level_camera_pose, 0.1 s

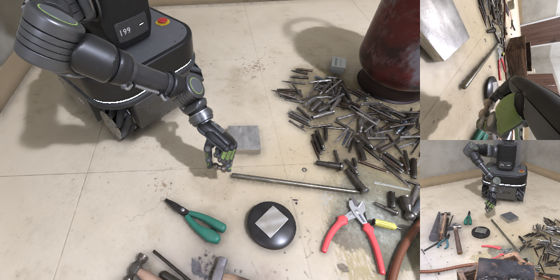R 7 590 393, -16 82 -54, 96 1 -27, 22, tips 17 24 114, 18 74 113, 6 50 61, -12 48 55, -26 45 51. Camera 672, -3 77 63, 100 3 0
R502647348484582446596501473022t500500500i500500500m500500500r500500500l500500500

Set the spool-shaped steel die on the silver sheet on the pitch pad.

R511647338487582444597500477008t502518495i501491499
